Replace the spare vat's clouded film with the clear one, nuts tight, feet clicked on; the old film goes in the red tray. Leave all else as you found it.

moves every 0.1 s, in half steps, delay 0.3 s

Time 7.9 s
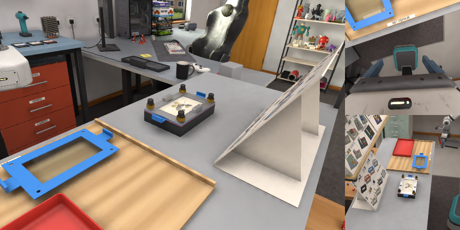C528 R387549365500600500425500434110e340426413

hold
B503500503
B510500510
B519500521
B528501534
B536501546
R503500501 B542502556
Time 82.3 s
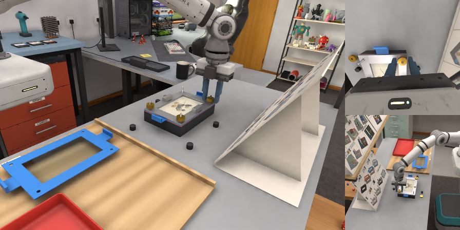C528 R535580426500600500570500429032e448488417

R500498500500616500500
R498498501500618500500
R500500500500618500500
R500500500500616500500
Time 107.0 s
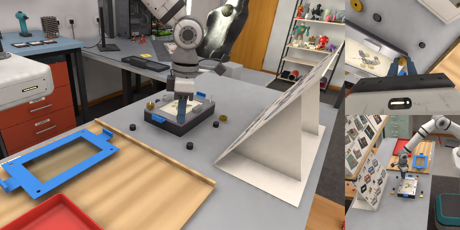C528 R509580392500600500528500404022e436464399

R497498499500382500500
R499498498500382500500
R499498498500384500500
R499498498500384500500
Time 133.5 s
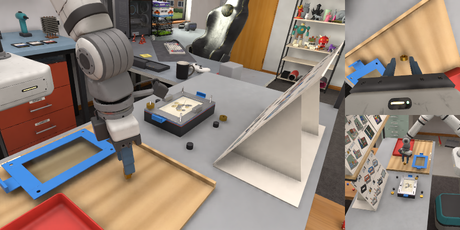C528 R479582345515599508546500411038e418454370

R500500500517500469500
R500500500517500469500
R500500500517500469500
R502498499514500472500
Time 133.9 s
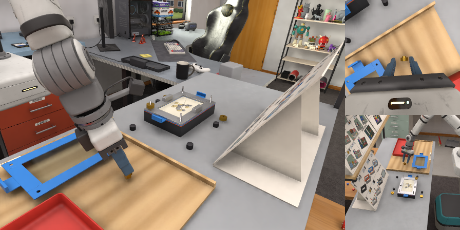C528 R478582344537591520546500411038e413453364

R502500499510500480500
R499500498504500488500
R500498500
hold
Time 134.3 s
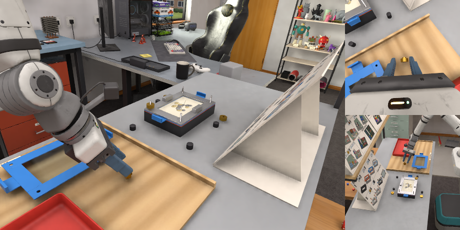C528 R478583344554579529546501411038e412456358

hold
hold
hold
hold
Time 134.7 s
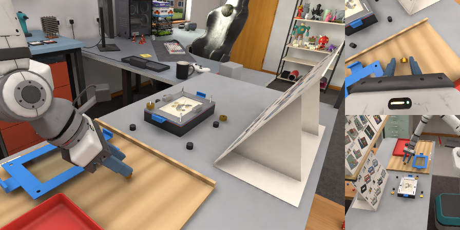C528 R479582344557577530546500411038e411456357

hold
R501512496
R502522493
R503526495
R501522497
hold
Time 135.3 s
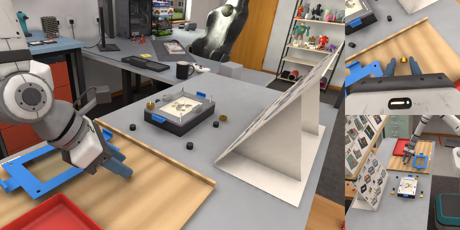C528 R479585344557577530546500411038e412458356

R498504501
hold
R500500500500500500476
hold
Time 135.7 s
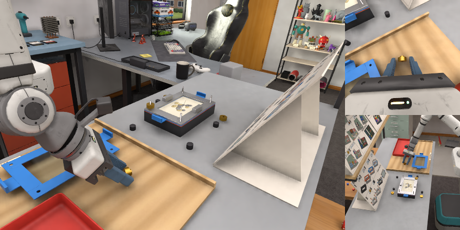C528 R479588343557577530546500411038e414460355

hold
hold
hold
hold
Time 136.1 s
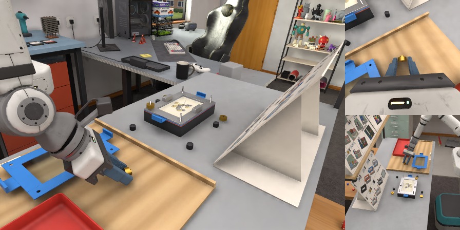C528 R479588343557577530546500411023e414460354

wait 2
R500480500496500508500
R500464500492500513500
R499468503490500520500
R499486503489500525500
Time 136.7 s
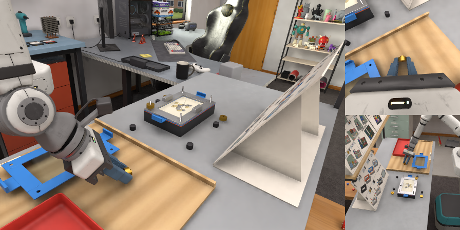C528 R479587343556578529546500411022e413459356

R500496500486500528500
R501498502483498531500
R501500502483500533500
R502500499483500533500
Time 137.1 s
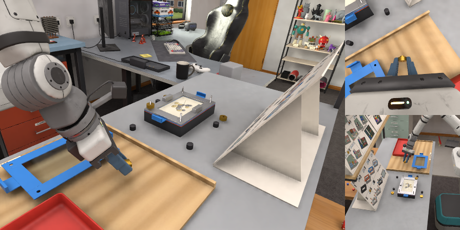C528 R479583343541588522546501411022e413454363

R500500500482500533500
R498500501482500533500
R498500501482500533500
R499502498482500533500
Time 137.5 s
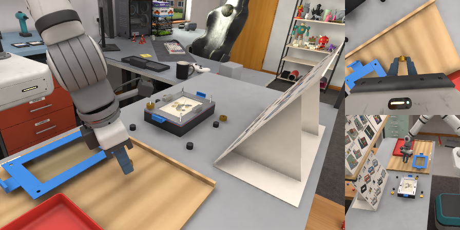C528 R479582344519598511547501412022e417454369

R499500498482500533500
R500500500482500533500
R498500501483500533500
R500500500483502533500
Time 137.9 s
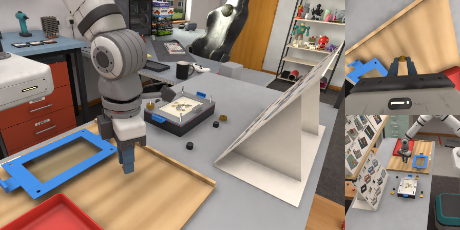C528 R479583343495600498547501412022e424457374

R499500498481500532500
R500500500481500532500
R498500501482500533500
R500500500482500533500
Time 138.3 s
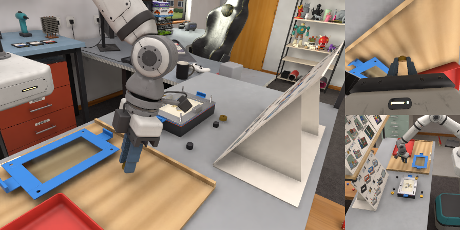C528 R479583343471595486546500411022e431465377

R500502500483500533500
R498502501483500533500
R498504501483500531500
R501508502484500528500
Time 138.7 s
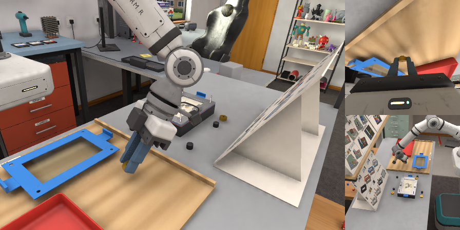C528 R479583343450583474546500411022e439476381

R500512500489500523500
R500512500492500515500
R498506501496500508500
R498502501
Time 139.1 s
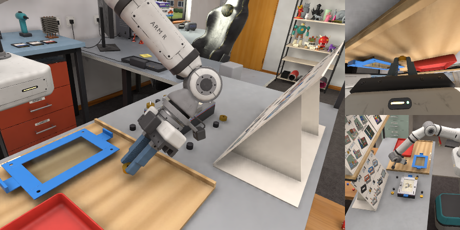C528 R479584343434567466546500411022e446489383

hold
hold
hold
R500504500500498500500
R500508500
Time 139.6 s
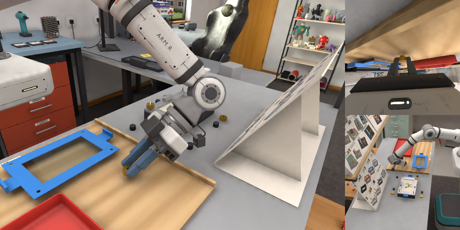C528 R479585343432565465546500411022e447491383

R500512500
R500510500
hold
hold
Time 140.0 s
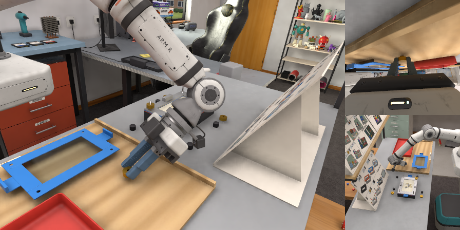C528 R479587343432565464547500412022e447492383

hold
R498504501500500500516
hold
hold
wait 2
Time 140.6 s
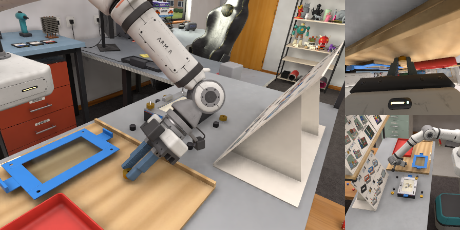C528 R479587343432564464547500412028e448493383

R500498500
R501486502499502498500
R499464504497504499500
R501448521487516487500
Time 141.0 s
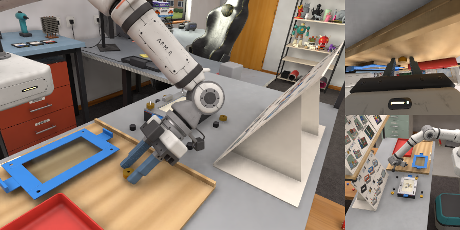C528 R479588343432564464547500412038e448493383

R505448549474536466500
R507452573464556449500
R507456586462572437500
R507468586464584434500
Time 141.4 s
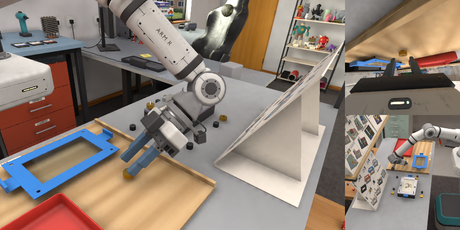C528 R479580346434567466538491408038e445483386

R508484582468590435500
R509496577476594439500
R508498575481598443500
R507498573489602447500
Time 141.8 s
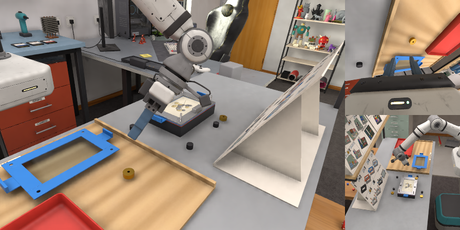C528 R481573364453585476476461411038e435464393

R507498573496604449500
R507498573501606453500
R507500573506608460500
R509500573508608472500
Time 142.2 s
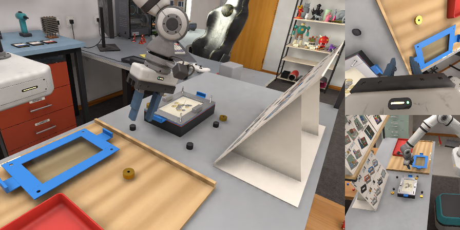C528 R483572382482598491408480467038e426452397

R507500573504606486500
R507500571501602497500
R507500567500594500500
R506502551500576500500
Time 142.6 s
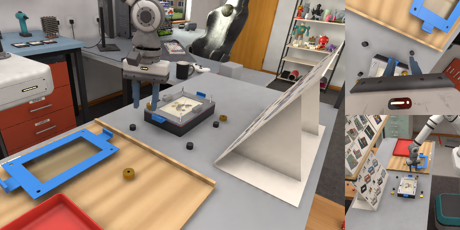C528 R485572395500600500406500535038e420446403

R502504533502550499500
R501506516502526499500
R500504506500510500500
hold
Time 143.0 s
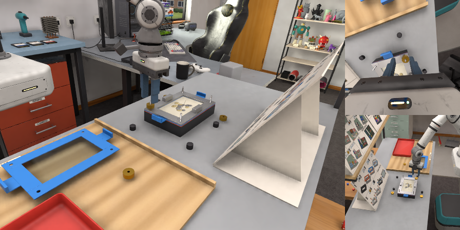C528 R486573408500600499444500583038e421447408

hold
hold
hold
R500516500
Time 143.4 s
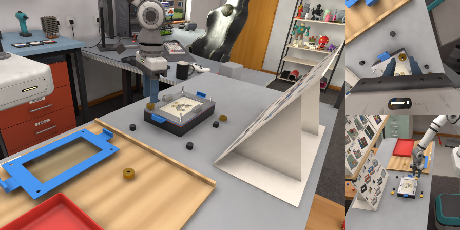C528 R486573409500600500450500587038e422447409

R500532500
R500536500500498500500
R502526499
R500514500
hold
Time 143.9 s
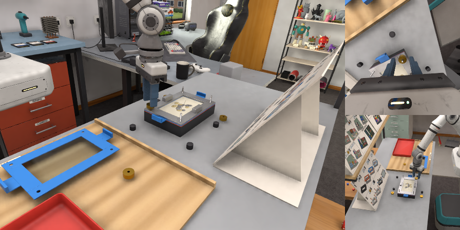C528 R486578409500600500449500586038e424450409

hold
R498500501500500500475
hold
R500500500
hold
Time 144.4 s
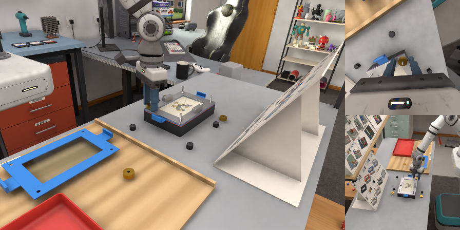C528 R486580409500600500449500586038e425451409

hold
hold
hold
hold
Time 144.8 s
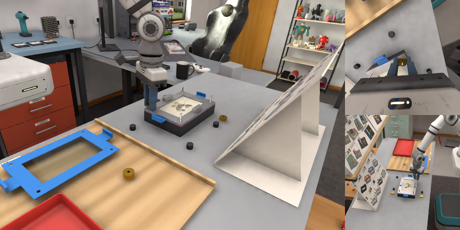C528 R486580409500600500449500586022e426451409

R500498500500454500500
R500498500500406500500
R500498500500384500500
R500498500500382500500
R500498500500382500500
R500498500500384500500
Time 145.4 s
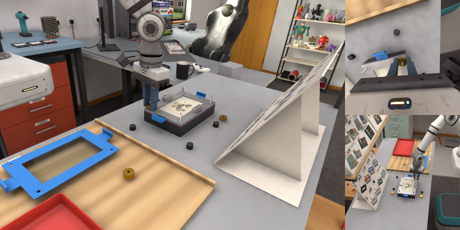C528 R486580409500600500418500557022e425451409

R500498500500384500500
R498498501500382500500
R498498501500382500500
R498498501500384500500
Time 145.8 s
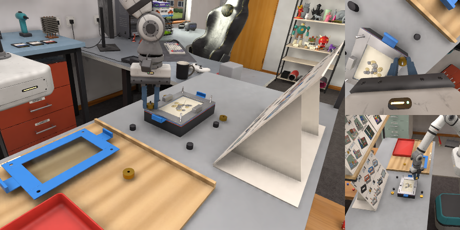C528 R486580409500600500406500465022e425451409

R498498501500384500500
R498498501500384500500
R498498501500382500500
R497498499500382500500
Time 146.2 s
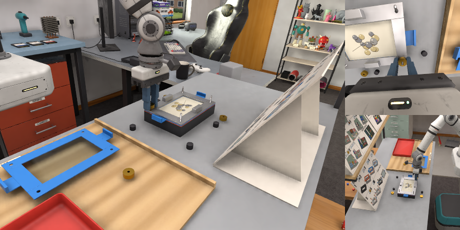C528 R486580409500600500465500406022e425451409

R497498499500384500500
R497498499500384500500
R497498499500382500500
R497498499500382500500
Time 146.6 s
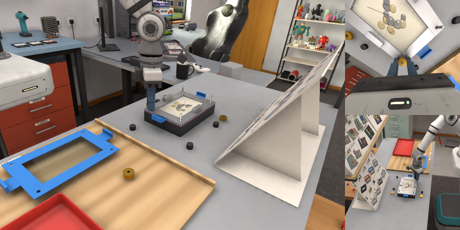C528 R486580409500600500548500412022e425451408

R499498498500384500500
R499498498500384500500
R499498498500382500500
R499498498500382500500
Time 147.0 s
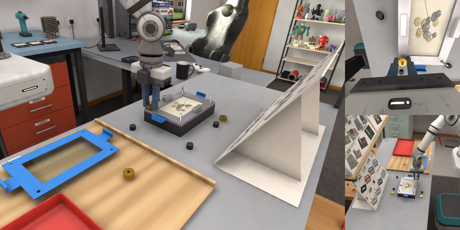C528 R486580409500600500598500479022e425451408

R499498498500384500500
R499498498500384500500
R500498500499382498500
R500498500499390498500
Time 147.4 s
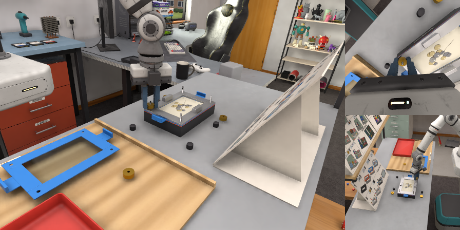C528 R486580409500600500586500551022e426451408

R500498500500430500500
hold
hold
R500498500500500500500
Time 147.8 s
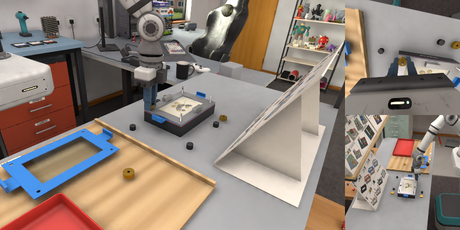C528 R486580409500600500523500597022e425451409

hold
R500498500500500500510
hold
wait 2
R500500500500508500500
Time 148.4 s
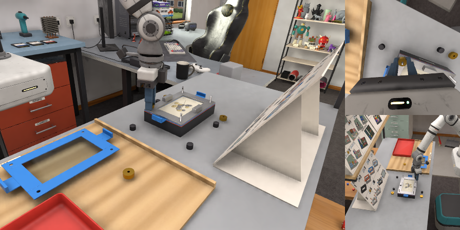C528 R486580409500600500518500598026e425451409

R500500500500548500500
R500500500500590500500
R500500500500612500500
R500500500500616500500
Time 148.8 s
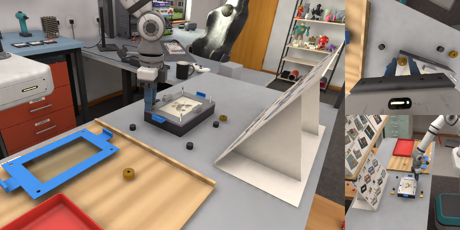C528 R486580409500600500532500595032e425451408

R500500500500618500500
R498500501500618500500
R498500501500616500500
R500498500500616500500
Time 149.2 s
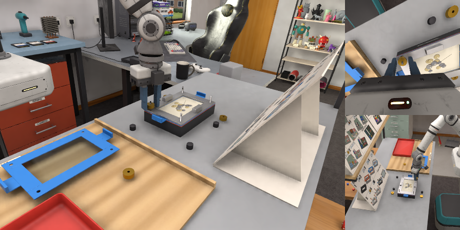C528 R486580409500600500592500540032e425451408

R500498500500616500500
R500500500500618500500
R500500500500618500500
R500500500501616502500
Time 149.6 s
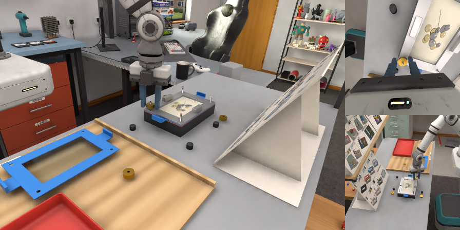C528 R486580409500600500585500448032e425451408

R500500500501616502500
R500500500500618500500
R500500500500618500500
R500498500500616500500
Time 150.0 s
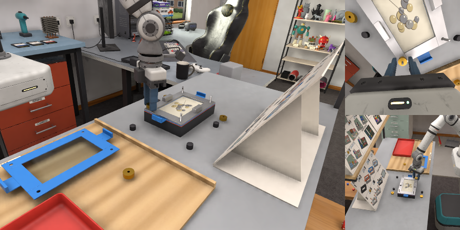C528 R486580409500600500516500401032e425451408

R500498500500616500500
R500500500500616500500
R498500501500616500500
R500500500500618500500
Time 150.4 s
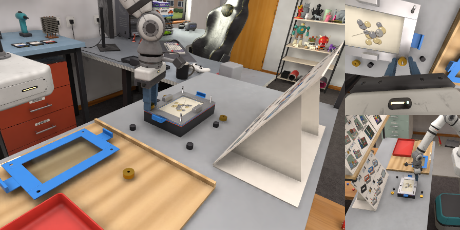C528 R486580409500600500444500417032e425451408

R500500500500618500500
R500500500500608500481
R500498500500568500500
R500498500500526500500
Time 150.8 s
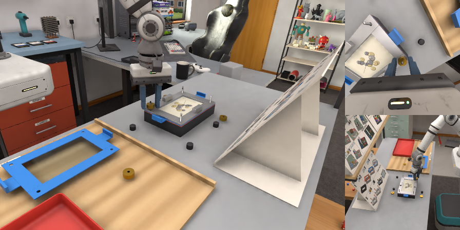C528 R486580409500600500400500498032e425451408

hold
R500500500500492500500
R500500500500452500500
R500500500500410500500
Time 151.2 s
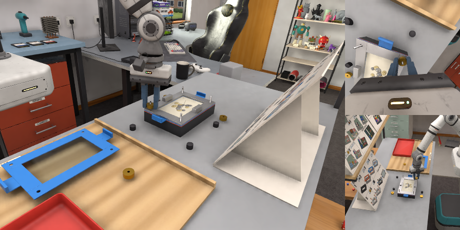C528 R486580409500600500402500519022e425451408

R500500500500388500500
R500498500500384500500
R500500500500382500500
R500500500500382500500
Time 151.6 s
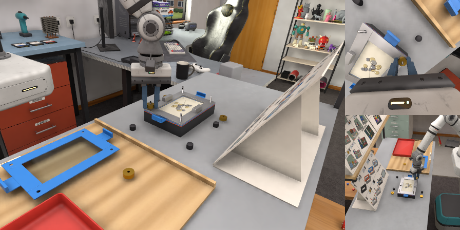C528 R486580409500600500411500455022e425451409

R500500500500384500500
R500498500500384500500
R500500500500382500500
R500500500500382500500
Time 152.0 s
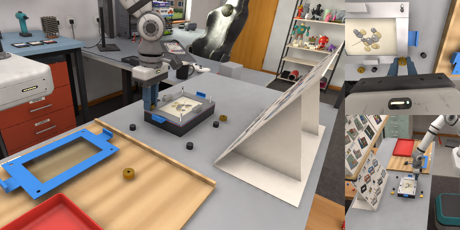C528 R486580409500600500465500406022e425451409

R500500500500384500500
R500498500500384500500
R500498500500382500500
R500498500500382500500
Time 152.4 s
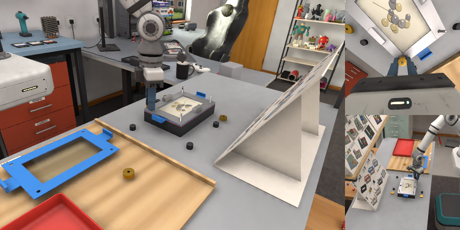C528 R486580409500600500548500412022e425451409

R500498500500384500500
R500498500500384500500
R500498500500384500500
R500498500500382500500
